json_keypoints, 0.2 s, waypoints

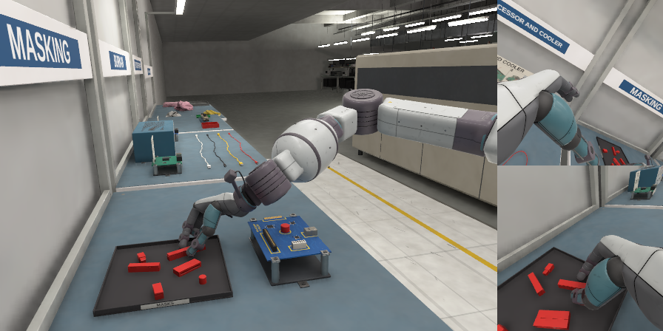R 816 -635 24, 64 8 -77, 12 -99 -1, 10, tips 22 36 153, 23 80 155, 8 54 93. L 713 39 357, 18 -92 -34, -96 -10 -26, 119, tips 21 13 152, 30 -130 154, 6 -130 154. Base. Camera 1048 144 434, -44 -86 -26, -88 47 -3
{"right": {"points": [739.9, -645.1, 115.5, 814.6, -620.4, 23.7, 818.1, -650.3, 23.4], "thumb": [22.0, 36.5, 153.5], "index": [23.2, 79.8, 155.1], "middle": [8.3, 54.1, 92.9]}, "left": {"points": [691.3, 149.5, 398.1, 646.7, 32.2, 339.1, 780.3, 45.7, 374.9], "thumb": [21.3, 13.5, 151.9], "index": [29.9, -129.6, 153.6], "middle": [5.8, -130.1, 154.5]}, "base": [0.0, 0.0, 0.000]}

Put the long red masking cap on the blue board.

{"right": {"points": [741.2, -645.2, 112.9, 816.5, -625.7, 21.0, 818.8, -645.6, 20.9], "thumb": [21.4, 43.1, 153.6], "index": [24.7, 70.3, 155.1], "middle": [8.9, 54.2, 92.2]}, "left": {"points": [691.0, 149.6, 398.2, 646.4, 32.3, 339.2, 780.0, 45.8, 375.1]}, "base": [0.0, 0.6, 0.000]}
